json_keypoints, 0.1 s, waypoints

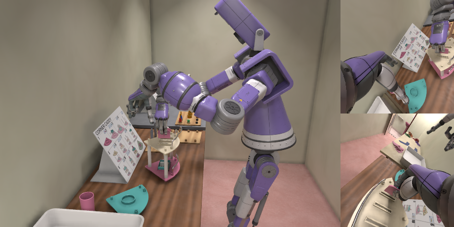R 427 75 1017, 0 0 -100, -1 100 0, 0, tips 15 38 123, 23 53 125, 6 53 125, -10 42 56. L 477 317 1172, 1 0 -100, -82 57 0, 96, tips 15 12 123, 24 -105 124, 6 -106 125, -10 -41 66. Base. Camera 202 1408 1566, 14 -94 -32, -99 -14 -1
{"right": {"points": [426.9, 74.6, 1137.0, 426.7, 65.2, 1017.0, 426.5, 85.2, 1017.1], "thumb": [14.8, 38.2, 123.5], "index": [23.3, 52.7, 125.2], "middle": [5.6, 53.1, 124.8], "ring": [-10.1, 42.2, 56.4]}, "left": {"points": [476.6, 316.7, 1292.1, 429.7, 349.8, 1171.9, 525.0, 283.8, 1172.4], "thumb": [15.0, 12.3, 122.9], "index": [23.7, -105.4, 124.4], "middle": [6.4, -106.2, 125.3], "ring": [-10.3, -40.5, 65.5]}, "base": [0.0, 0.0, 0.000]}

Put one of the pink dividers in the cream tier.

{"right": {"points": [426.8, 74.5, 1132.5, 426.8, 65.3, 1012.4, 426.6, 85.3, 1012.6], "thumb": [16.0, 47.4, 120.4], "index": [22.8, 47.2, 123.3], "middle": [5.4, 48.5, 122.7]}, "left": {"points": [475.7, 315.6, 1291.6, 428.8, 348.7, 1171.4, 524.2, 282.7, 1171.9], "thumb": [15.1, 11.4, 123.4], "index": [23.7, -106.0, 124.5], "middle": [6.4, -106.3, 125.3], "ring": [-10.4, -40.7, 64.7]}, "base": [0.8, -0.4, 0.000]}
